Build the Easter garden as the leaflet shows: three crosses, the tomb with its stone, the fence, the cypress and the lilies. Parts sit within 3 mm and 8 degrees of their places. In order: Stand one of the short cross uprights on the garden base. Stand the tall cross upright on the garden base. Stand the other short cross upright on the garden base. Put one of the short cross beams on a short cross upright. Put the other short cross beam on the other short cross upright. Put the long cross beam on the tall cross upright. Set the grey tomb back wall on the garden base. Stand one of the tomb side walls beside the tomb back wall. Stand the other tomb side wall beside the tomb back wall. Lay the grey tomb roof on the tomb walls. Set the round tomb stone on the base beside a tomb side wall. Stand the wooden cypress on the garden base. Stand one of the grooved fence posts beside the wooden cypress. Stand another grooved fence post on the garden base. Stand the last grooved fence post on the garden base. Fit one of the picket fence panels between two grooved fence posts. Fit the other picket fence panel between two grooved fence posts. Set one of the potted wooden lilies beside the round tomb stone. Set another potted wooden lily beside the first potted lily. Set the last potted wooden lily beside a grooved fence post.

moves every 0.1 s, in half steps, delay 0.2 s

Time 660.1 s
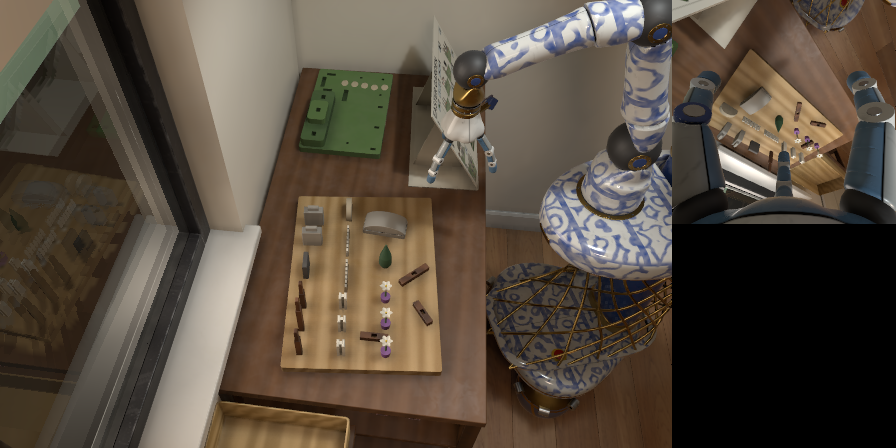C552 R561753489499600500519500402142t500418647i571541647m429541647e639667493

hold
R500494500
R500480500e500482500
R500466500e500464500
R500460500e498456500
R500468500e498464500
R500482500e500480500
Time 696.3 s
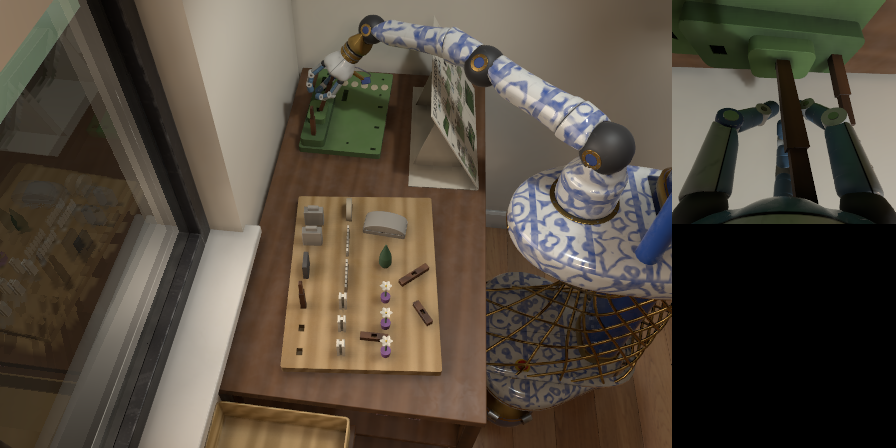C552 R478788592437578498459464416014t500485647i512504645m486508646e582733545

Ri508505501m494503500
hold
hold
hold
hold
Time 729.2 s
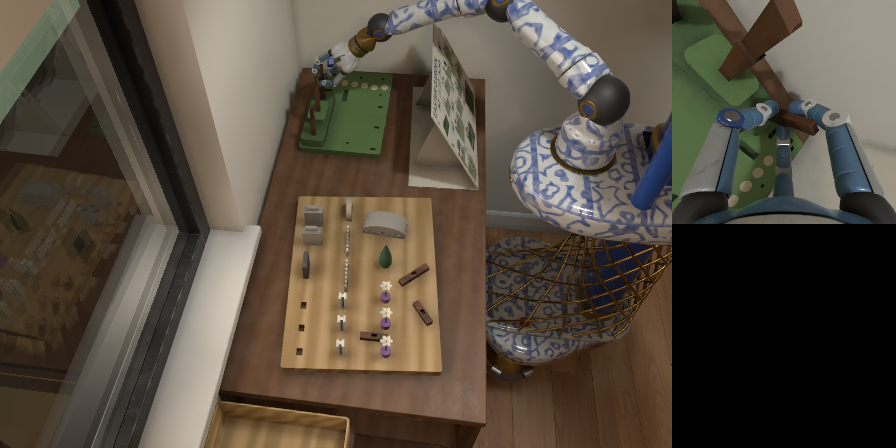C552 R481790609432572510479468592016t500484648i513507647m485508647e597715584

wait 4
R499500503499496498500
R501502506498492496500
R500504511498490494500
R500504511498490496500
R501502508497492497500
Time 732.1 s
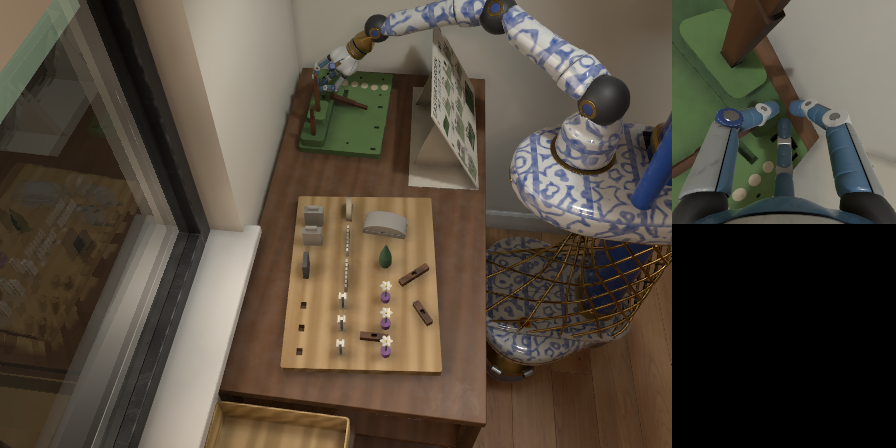C552 R480797612434575503470470591015t500485647i514508647m487508647e596726586

Ri512507503m493504500
Rt500497500i514508504
Ri514508502
Ri512507501
Ri511506500
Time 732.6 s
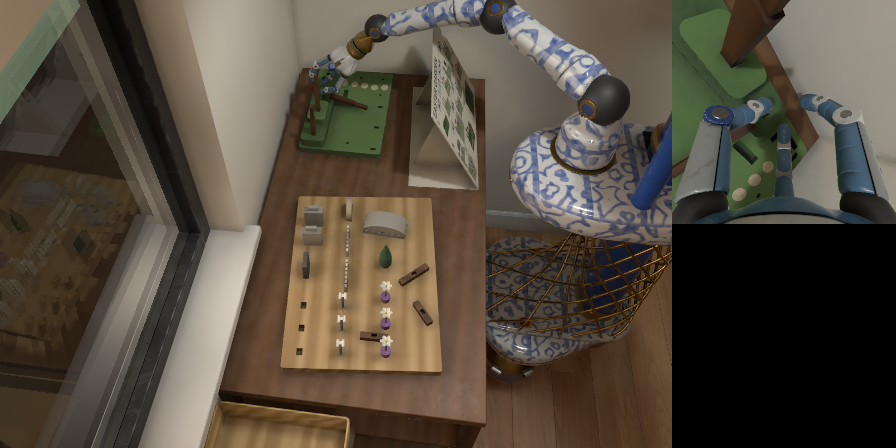C552 R480797612434575503470470591038t500476647i528516650m479512646e596726586

Ri511507499
Ri510506499
Ri510506498
Ri511506498
Ri509505498
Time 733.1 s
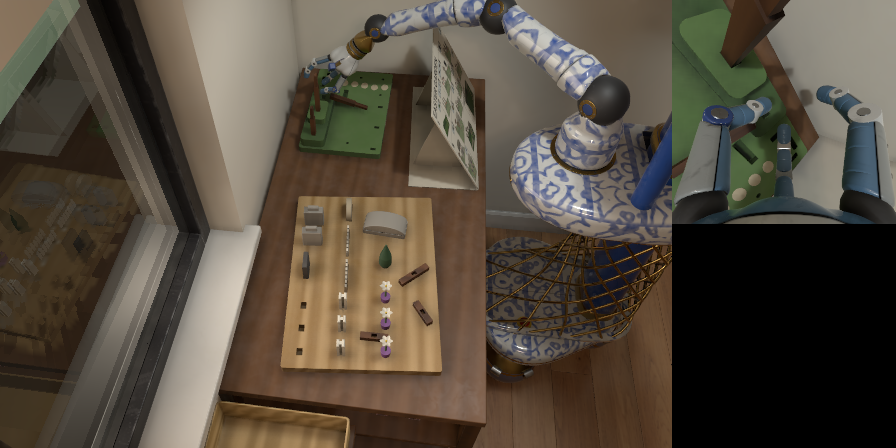C552 R480797612434575503470470591051t500475647i544526649m479512647e596726586

hold
R502498499
R504490498
R512486497501502497500
R527496493501504493500
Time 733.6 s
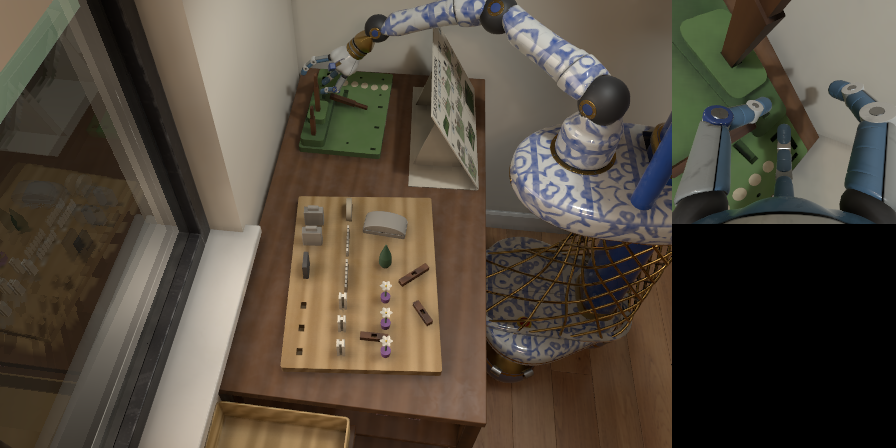C552 R481797612434575503470470591059t500475647i554531647m479512647e596726587

R543510488500506489500
R554518488499510487500
R556520489501510487500
R555520487501510487500
R548518490501508487500
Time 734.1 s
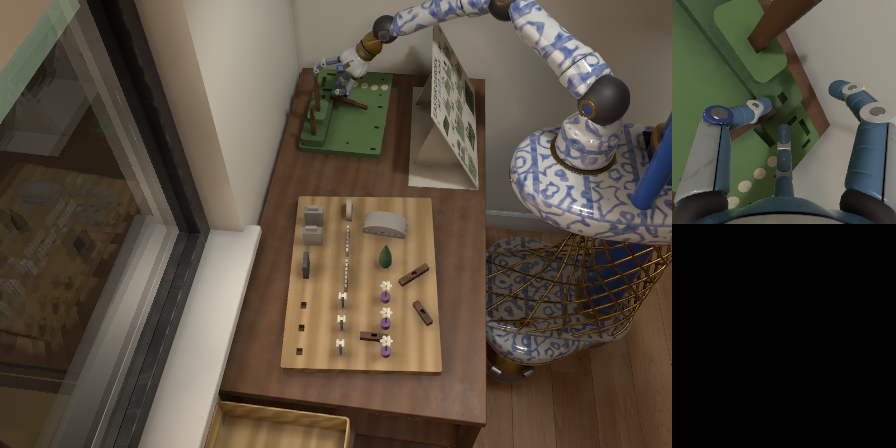C552 R490798610440580507473472592059t500475647i554531647m479512647e600716586

R534518492501506491500
R518514497
R506508499
R502502499499500498500
R499500498
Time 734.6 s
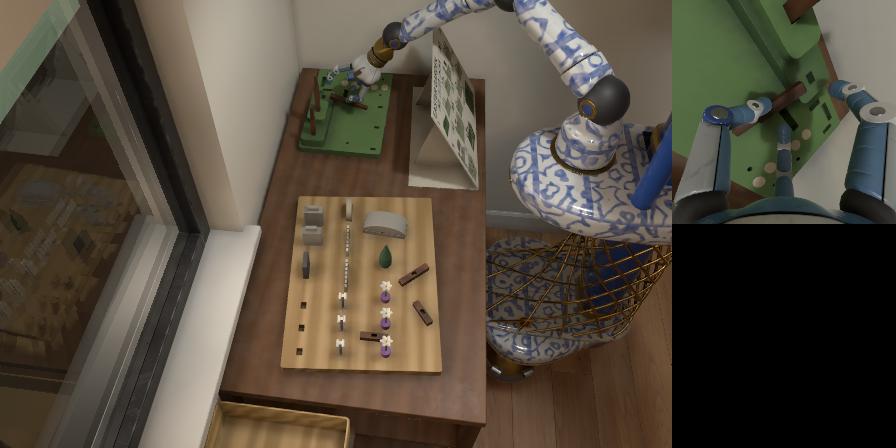C552 R500803608446583511476473593059t500475647i554531647m479512647e601708583

hold
hold
R500512496502498499500
R501522493503496501500
R499526494
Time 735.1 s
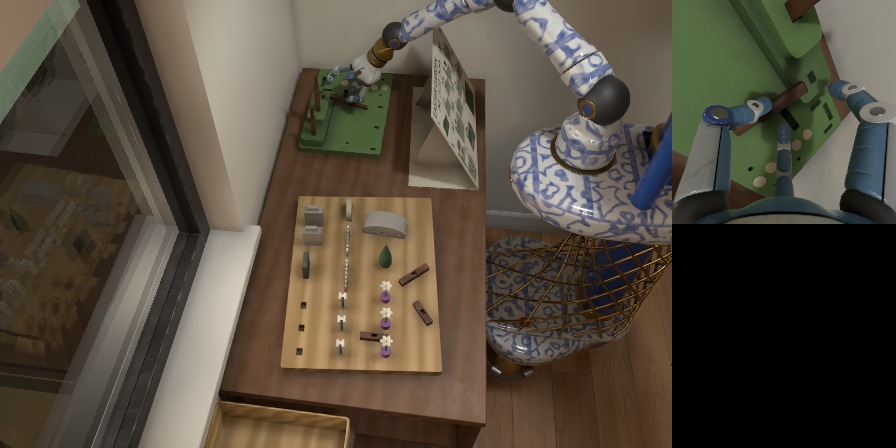C552 R500803608447584511476473593059t500475647i554531647m479512647e601708583

R502524499
R500520500
R500516500
R500510500
hold
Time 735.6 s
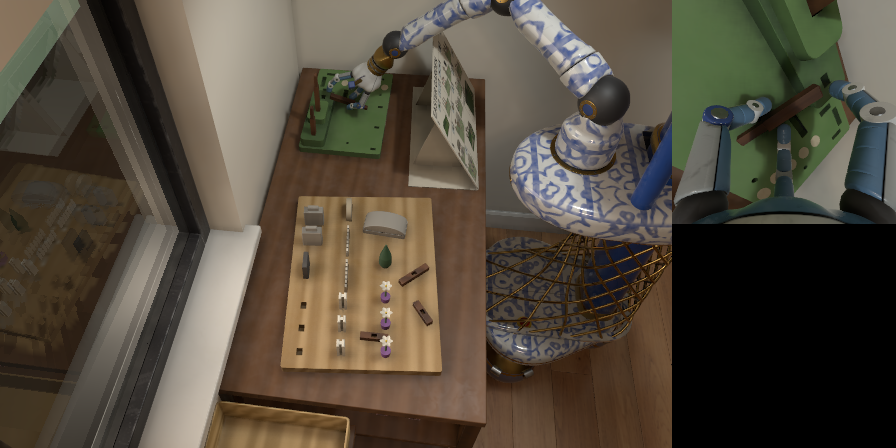C552 R500809607446584510474472593059t500475647i554531647m479512647e599711583

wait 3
R502498499
R503496501
hold
R500498500
hold
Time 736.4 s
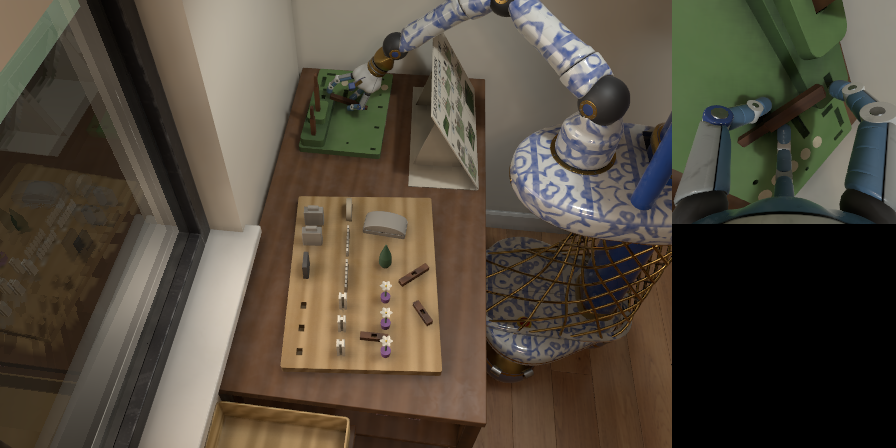C552 R500810607446584511474472592059t500475647i554531647m479512647e599711583

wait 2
Rt500511500m507496501
hold
Rm508495500
hold
Rt500503500m508495498
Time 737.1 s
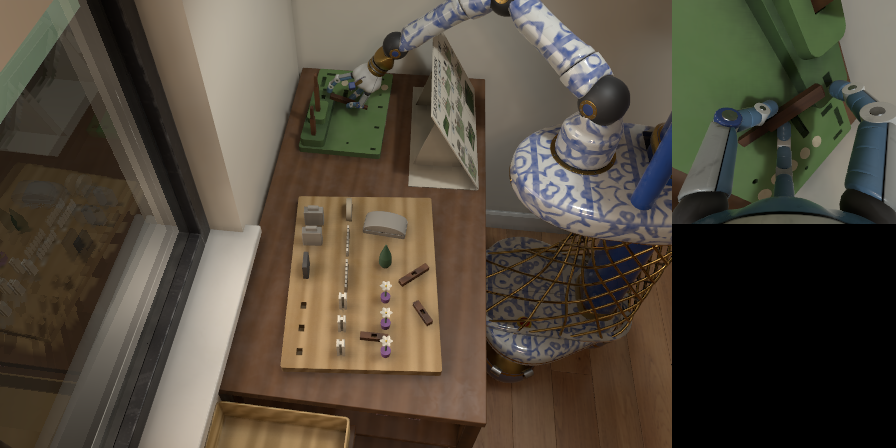C552 R500810607446584511474472592049t500484647i554531647m484510648e599711583

Rt500505499m510493496
Rt500507498m512491495
Rt500508496m513490492
Rt500509495m511489493
Rt500510494m508487493
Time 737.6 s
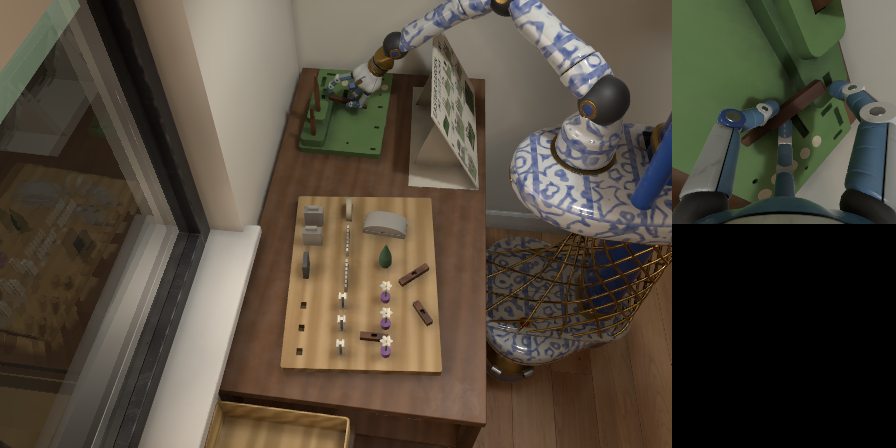C552 R500810607446584511474472592046t500485648i554531647m488509648e599711583

hold
hold
R500492500
R503482501
R504470500
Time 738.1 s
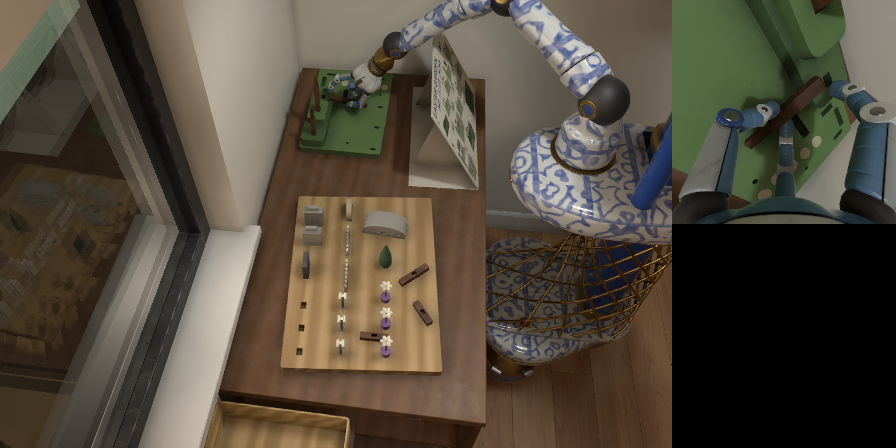C552 R500810607446584511474472592045t500486646i554531647m489510647e599711583

R506460499e518478501
R506454499e520474500
R506456499e517476499
R504464498e513480499
R504476500e511486500
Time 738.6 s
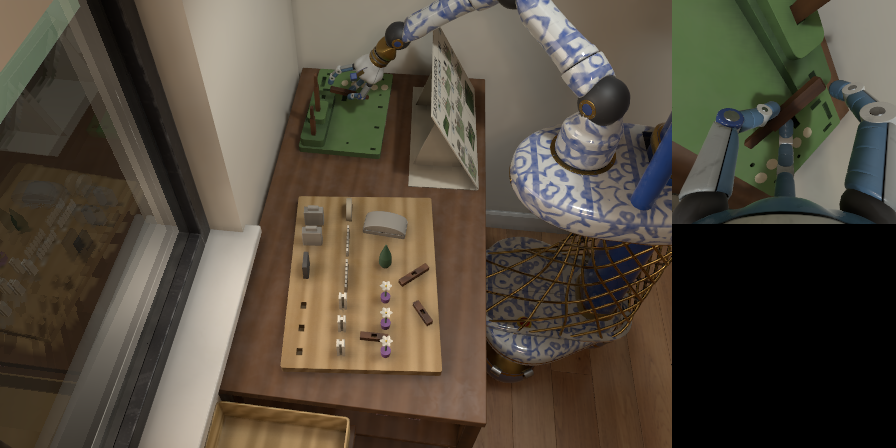C552 R501800607446583511475472592045t500486646i554531647m489510648e602706583

R502486499e504494500
hold
hold
hold
hold
Rt500501501i485491501m499494498
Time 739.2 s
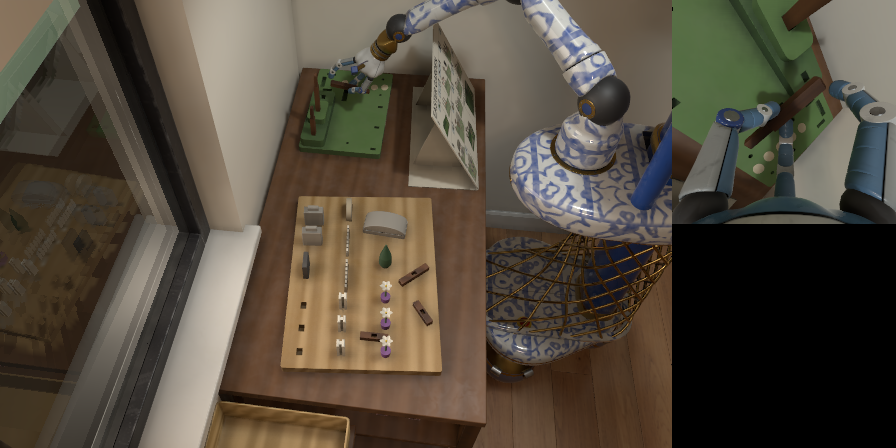C552 R502796607446584511474472592045t500486646i554531647m489510648e605703583

Ri486492501m499491497
Rt500503501i493496503m500489496
Rt500506499i494497503m503489495
Rt500510496i493496503m508491495
Rt500512493i491495501m512493495
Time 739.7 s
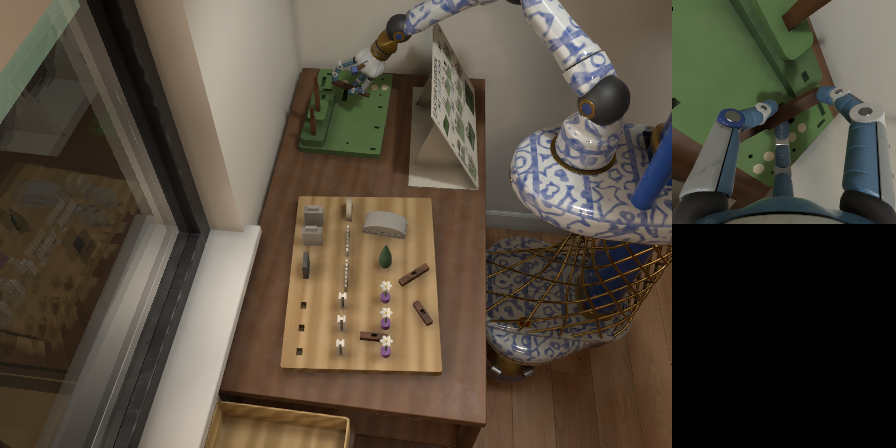C552 R502796607446584511474472592040t500483649i544525649m484506647e604703583

Rt500513491i489494500m513497496
Rt500512491i489494500m513498496
hold
hold
R501500493503496497500
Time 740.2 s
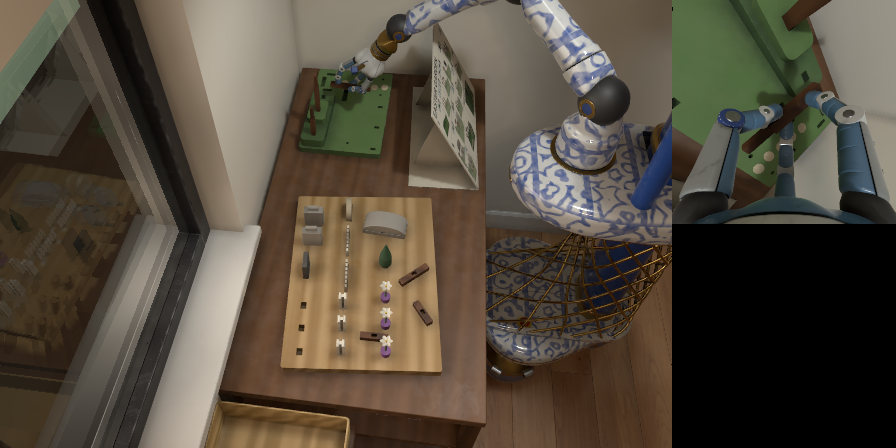C552 R502796607446584511474472592026t500490643i530517651m487513648e604703583

R502502484506488493500
R502506473509482490500
R504508468512478488500
R502508464512474488500
R502506464512474486500
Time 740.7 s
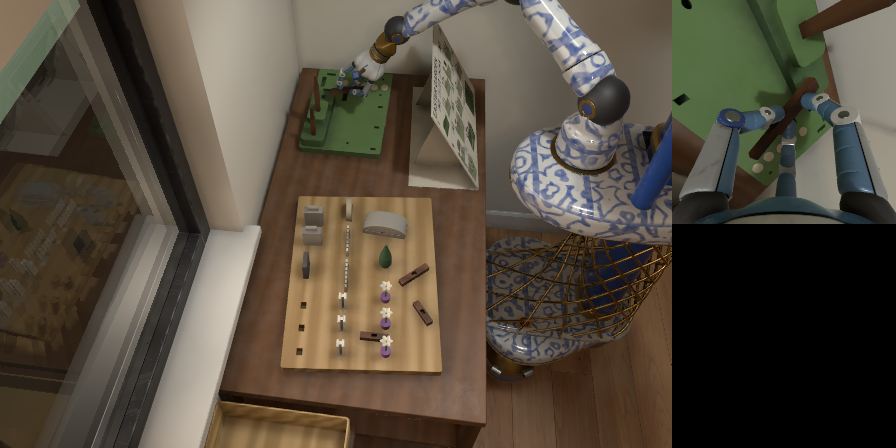C552 R502797603450586510464469588022t500492642i527516651m488514648e603702582

R502506464510474487500
R504506464510474487500
R504508464510472487500
R501508462510472487500
R501508462510474487500
